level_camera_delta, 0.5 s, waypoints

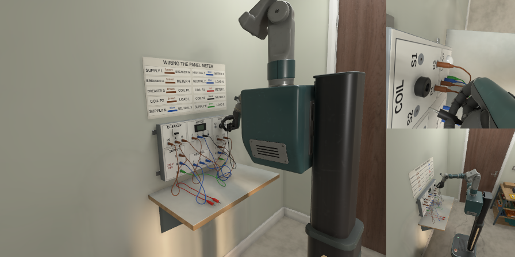R 164 187 1180, -90 44 1, 42 86 29, 1, tips 18 35 105, 19 56 107, 7 45 63, -10 43 56, -22 42 51. Base. Camera 474, -1 15 99, 100 6 0

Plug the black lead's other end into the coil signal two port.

R495500506500493505499t502509496i502491495m500500499r500501499l500500500 B500500500
